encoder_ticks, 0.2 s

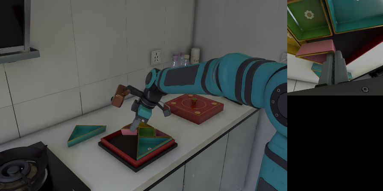R joints 0 -7 118 26 57 -78, 616 87 85, 24 37 -90, -91 41 -7, 2. Camera -181 382 587, 85 -36 -39, -39 -92 0
2043,1966,3386,2346,2699,1155,2

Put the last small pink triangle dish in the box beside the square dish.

2042,1966,3396,2353,2683,1146,0
